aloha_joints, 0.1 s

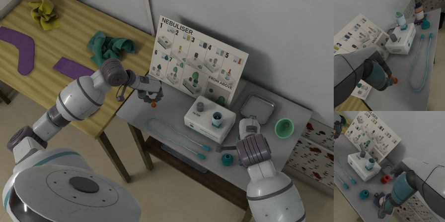R joints 72 35 -50 122 47 -86 31, 637 -13 1002, 0 0 -100, 82 58 0, 119, tips 21 -14 152, 30 130 154, 6 130 155. L joints 15 47 13 119 62 -75 -15, 556 419 879, 0 0 -100, -87 49 0, 0, tips 21 -45 152, 24 -72 153, 9 -54 82. Torso joints 479. Base. Camera 170 -289 2220, 26 41 -88, 74 -66 -9
[0.267, 0.823, 0.229, 2.078, 1.085, -1.312, -0.267, 0.00, 0.021, -0.045, 0.152, 0.024, -0.072, 0.153, 0.009, -0.054, 0.082, 1.265, 0.604, -0.876, 2.125, 0.817, -1.493, 0.534, 1.00, 0.021, -0.014, 0.152, 0.030, 0.130, 0.154, 0.006, 0.130, 0.155, 0.479, 0.000, 0.000, 0.000]

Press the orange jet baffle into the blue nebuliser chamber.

[0.418, 0.834, 0.129, 2.074, 1.073, -1.374, -0.181, 0.00, 0.025, -0.063, 0.145, 0.027, -0.054, 0.147, 0.009, -0.054, 0.079, 1.261, 0.605, -0.877, 2.124, 0.817, -1.490, 0.533, 1.00, 0.021, -0.014, 0.152, 0.030, 0.130, 0.154, 0.006, 0.130, 0.155, 0.480, 0.000, 0.000, 0.000]
